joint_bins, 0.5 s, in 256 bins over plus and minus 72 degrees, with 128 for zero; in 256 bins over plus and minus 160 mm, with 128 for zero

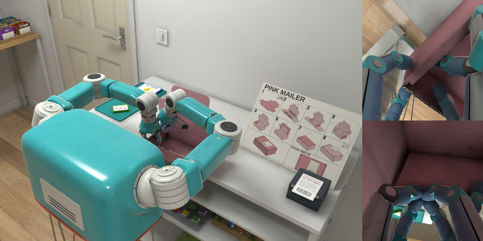R joints 88 20 -70 84 -96 64 119, 467 107 80, 12 45 -88, -79 58 19, 5, tips 0 -9 122, 6 0 120, 0 9 120, -7 0 122. L joints 79 38 -66 117 -99 99 96, 378 96 60, 10 5 -99, 99 5 10, 36, tips 0 26 122, 24 0 122, 0 -24 121, -25 0 122. Torso joints 384. Base. Camera -483 -709 968, 66 50 -56, 61 -80 1

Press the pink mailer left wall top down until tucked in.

128 128 128 128 128 128 128 0 128 128 128 128 128 128 128 128 128 128 128 128 138 132 125 142 120 129 141 12 128 123 126 121 128 125 128 134 125 135 128 126 128 128 128 128
